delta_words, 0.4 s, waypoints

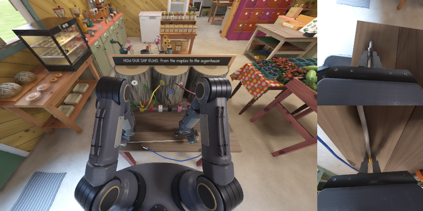R 266 753 308, 50 87 1, -3 0 100, 12. L -280 753 288, -50 87 -2, -4 0 100, 14. Base. Head 0 50. Camera 771, 0 77 64, 100 0 0

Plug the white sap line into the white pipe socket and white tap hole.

R left 18 up 129 away 22 tipaway 12 cw 12 tipleft 20 close 12 L right 17 up 140 away 34 cw 20 close 14 B500500500
